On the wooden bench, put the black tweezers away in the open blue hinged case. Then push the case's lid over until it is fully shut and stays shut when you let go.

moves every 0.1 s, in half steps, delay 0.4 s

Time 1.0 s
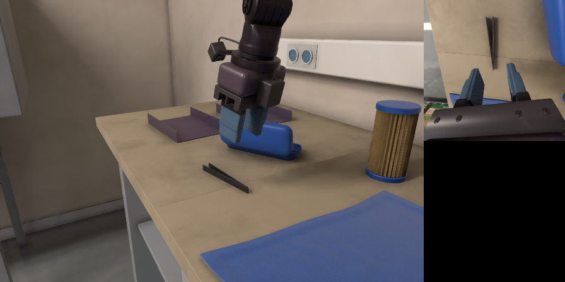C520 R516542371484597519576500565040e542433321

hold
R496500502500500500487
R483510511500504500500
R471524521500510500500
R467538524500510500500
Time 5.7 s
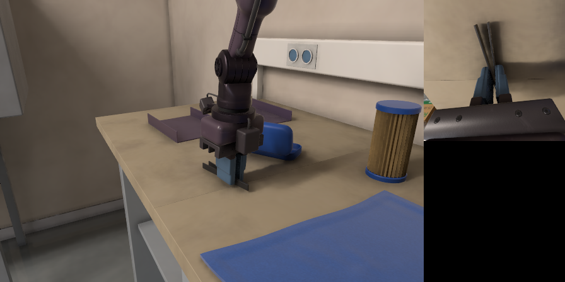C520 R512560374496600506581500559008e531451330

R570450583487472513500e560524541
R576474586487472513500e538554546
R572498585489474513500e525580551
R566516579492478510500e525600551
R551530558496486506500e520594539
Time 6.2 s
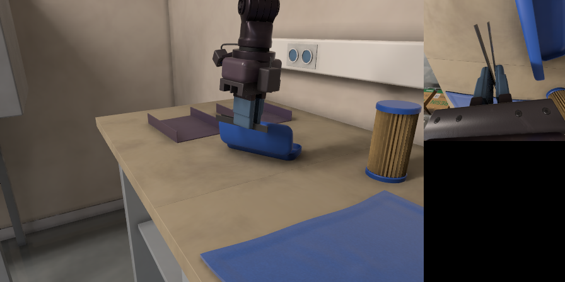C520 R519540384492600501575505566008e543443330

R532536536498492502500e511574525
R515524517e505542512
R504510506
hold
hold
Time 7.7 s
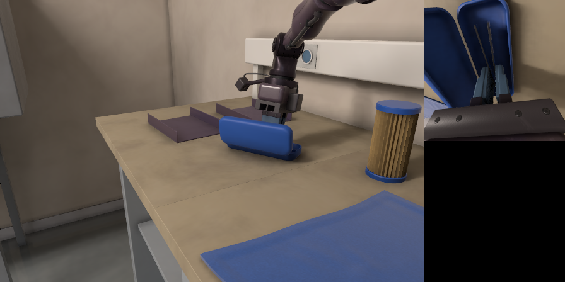C520 R535557409483598486555521581008e550484345

R500500500500500500510
hold
hold
hold
R500494500
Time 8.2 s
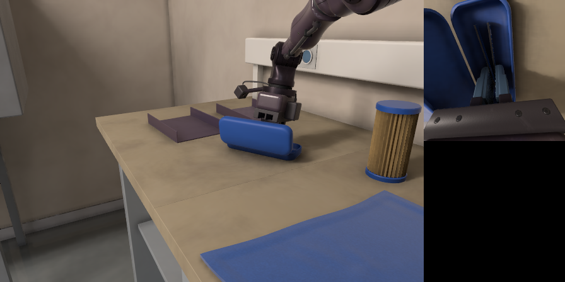C520 R534560409483598487555521581008e550486345

R502472502
R502444504
R496418492
R483408473498500498500
R463426444496498494500
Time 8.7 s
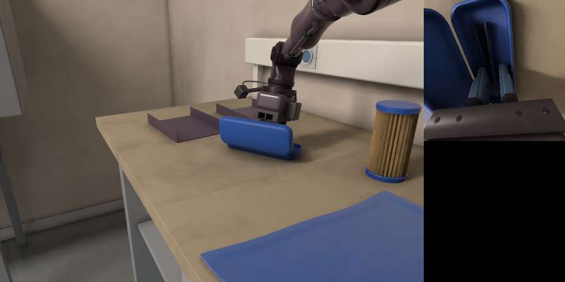C520 R534560409483598487555521581018e550486345

R450456422494498492500
R454484428494498492500
R465502446
R483506471
R494502490
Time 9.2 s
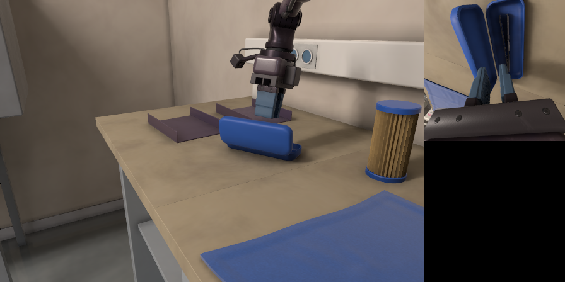C520 R531541403485598486555521581018e544464341

hold
hold
R494518504500500500482
R487534511
R487544511
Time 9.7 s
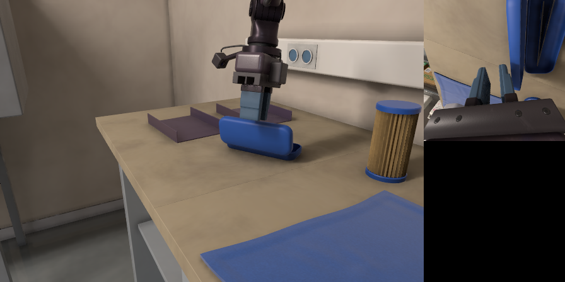C520 R523539392488598483555521581018e537455335

R488540507
R496526506
R502508508500500500500
R506496508
R506490510
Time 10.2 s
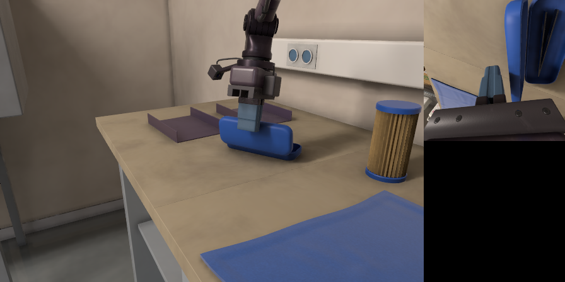C520 R521545393488598483555521581000e537460337

R509486512
R509486512
R507486512
R509488512
R509490512
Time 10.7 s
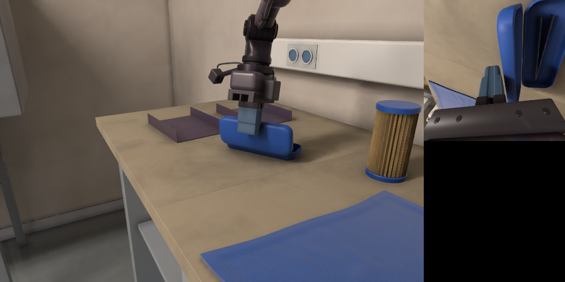C520 R522547395488598483555521581000e537464338

R509490514
R511492515
R513494517
R515498521
R515500523
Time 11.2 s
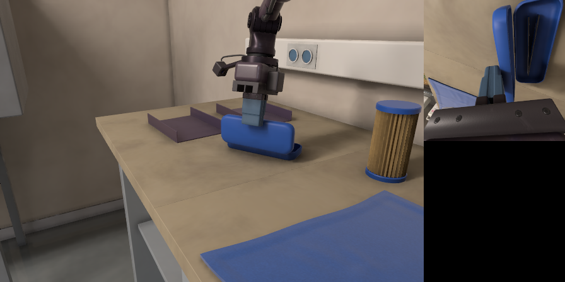C520 R524544399488598483555521581000e539464339

R517508527504500498500
R522516531508500494500
R521524529512500491500
R519528527514500491500
R515532525516500491500
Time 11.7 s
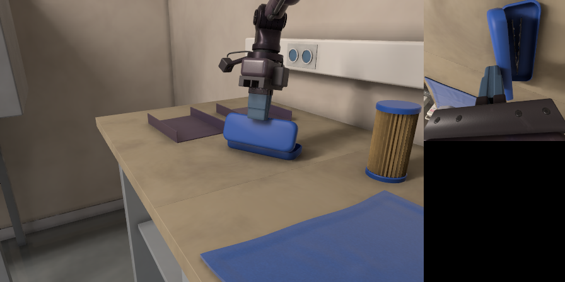C520 R527543404488598483555521581000e543469342

R513534519514500491500
R509528512512500491500
R506520508510500492500
R502514504506500496500
R498510502
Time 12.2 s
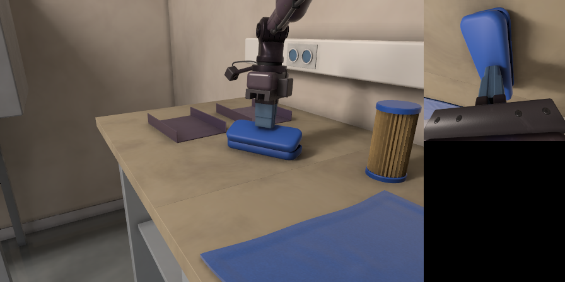C520 R532549411495600493556509582000e544477344

hold
R500506498500500500500
hold
hold
R510472502500500500540
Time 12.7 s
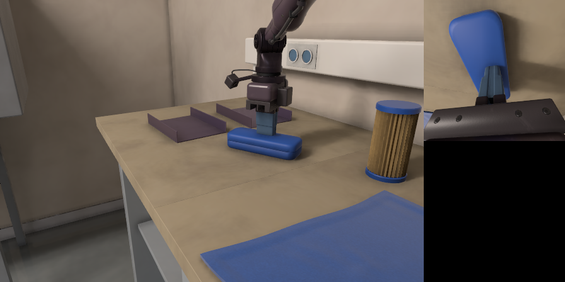C520 R533554413500600500556500583000e543479343

R526438505500500500540
R551418514500500500540e518452499
R569426517498500500540
R565446517498500500540
R551466514500500500522
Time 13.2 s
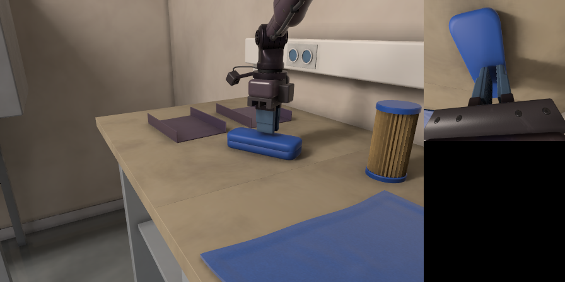C520 R534552413500600500556500583012e543477343

R528486507
hold
R500500500
hold
hold
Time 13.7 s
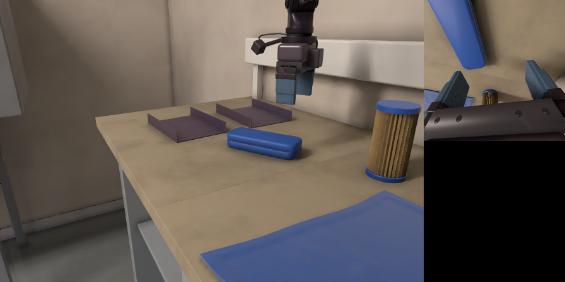C520 R550535417500600500556500583094e550469344

hold
hold
hold
hold
hold
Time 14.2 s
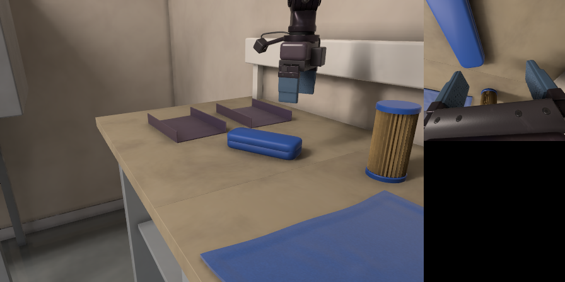C520 R550535417500600500556500583094e551469344

hold
hold
hold
hold
hold
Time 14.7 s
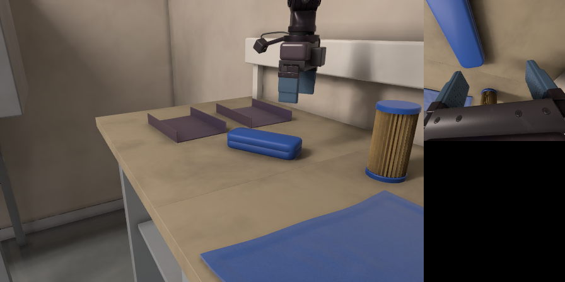C520 R550535417500600500556500583094e551469344

done
